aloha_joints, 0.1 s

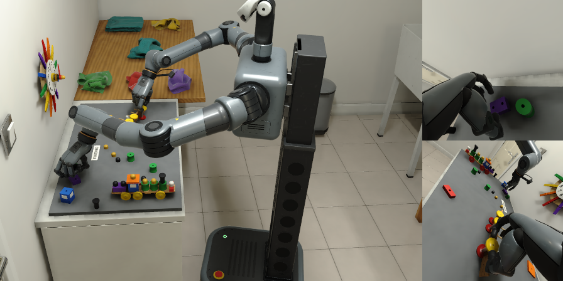R joints 44 79 -54 115 97 -45 -38, 543 -212 68, 13 -3 -99, 29 96 1, 15, tips 14 25 108, 26 67 110, 6 45 63, -14 43 56. L joints 66 52 -67 73 -134 84 -87, 667 258 47, 0 0 -100, -57 -82 0, 26, tips 17 -17 108, 27 -75 109, 6 -44 75, -13 -40 67. Torso joints 612. Base. Camera 29 1480 1073, 10 -83 -55, -99 -14 3
[1.157, 0.901, -1.163, 1.269, -2.343, 1.464, -1.525, 0.27, 0.017, -0.017, 0.108, 0.027, -0.075, 0.109, 0.006, -0.044, 0.075, -0.013, -0.040, 0.067, 0.768, 1.384, -0.938, 2.013, 1.688, -0.782, -0.655, 0.16, 0.014, 0.025, 0.108, 0.026, 0.067, 0.110, 0.006, 0.045, 0.063, -0.014, 0.043, 0.056, 0.612, 0.000, 0.000, 0.000]

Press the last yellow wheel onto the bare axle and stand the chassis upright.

[1.157, 0.900, -1.163, 1.269, -2.343, 1.463, -1.525, 0.27, 0.017, -0.017, 0.108, 0.027, -0.075, 0.109, 0.006, -0.043, 0.074, -0.013, -0.040, 0.066, 0.702, 1.460, -0.956, 2.144, 1.482, -0.629, -0.560, 0.00, 0.019, 0.037, 0.103, 0.025, 0.053, 0.103, 0.006, 0.045, 0.064, -0.014, 0.044, 0.056, 0.612, 0.000, 0.000, 0.000]
